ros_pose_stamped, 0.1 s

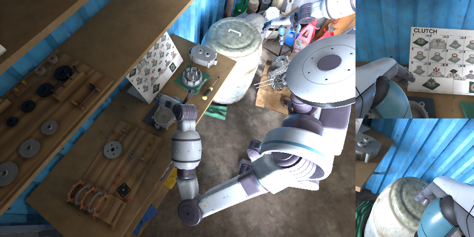R 299 -653 151, 0 0 -100, 94 -35 0, 119, tips 21 -14 152, 30 130 154, 6 130 155. L 682 51 156, 16 -54 -82, -98 -20 -5, 119, tips 21 13 152, 34 -129 154, 9 -130 155. Base. Camera 327 560 1185, 23 -37 -90, -89 -45 -5
right_pose: {position: {x: 0.2992, y: -0.6534, z: 0.1513}, orientation: {x: 0.821, y: 0.570, z: -0.002, w: 0.000}}
right_gripper: {position: 0.1190}
right_thumb: {thumb_x: 0.0213, thumb_y: -0.0136, thumb_z: 0.1519}
right_index: {index_x: 0.0299, index_y: 0.1296, index_z: 0.1536}
right_middle: {middle_x: 0.0058, middle_y: 0.1303, middle_z: 0.1545}
left_pose: {position: {x: 0.6824, y: 0.0509, z: 0.1561}, orientation: {x: 0.735, y: -0.609, z: 0.246, w: 0.167}}
left_gripper: {position: 0.1190}
left_thumb: {thumb_x: 0.0209, thumb_y: 0.0135, thumb_z: 0.1516}
left_index: {index_x: 0.0339, index_y: -0.1293, index_z: 0.1535}
left_middle: {middle_x: 0.0089, middle_y: -0.1298, middle_z: 0.1545}
base: {forward: 0.0000, left: 0.0000, turn_left: 0.000}

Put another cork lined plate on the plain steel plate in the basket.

right_pose: {position: {x: 0.2992, y: -0.6535, z: 0.1514}, orientation: {x: 0.821, y: 0.570, z: -0.003, w: 0.000}}
right_thumb: {thumb_x: 0.0212, thumb_y: -0.0135, thumb_z: 0.1519}
left_pose: {position: {x: 0.6839, y: 0.1080, z: 0.1556}, orientation: {x: 0.763, y: -0.560, z: 0.273, w: 0.170}}
left_thumb: {thumb_x: 0.0210, thumb_y: 0.0133, thumb_z: 0.1520}
left_index: {index_x: 0.0338, index_y: -0.1294, index_z: 0.1535}
left_middle: {middle_x: 0.0089, middle_y: -0.1300, middle_z: 0.1545}
base: {forward: 0.0000, left: 0.0001, turn_left: 0.000}
